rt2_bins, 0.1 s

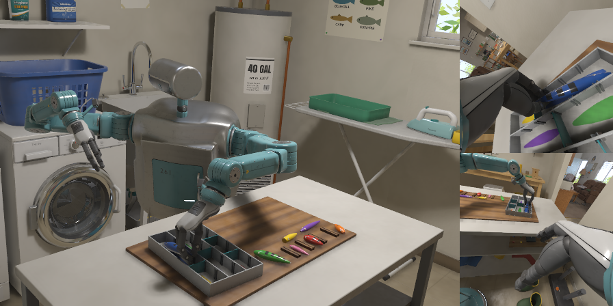R 439 -171 151, -24 41 -88, 87 50 0, 96, tips 15 -12 123, 21 106 124, 4 106 125. L 735 238 57, 6 6 -100, -88 47 -3, 3, tips 15 -36 124, 25 -54 126, 7 -55 126. Base. Camera 1762 556 674, -93 -21 -31, -25 97 7

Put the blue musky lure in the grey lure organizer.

0 128 128 128 128 128 128 0 128 128 128 128 128 128 128 128 128 128 128 128 128 128 135 255 128 128 128 128 128 128 128 128 128 128 128 128
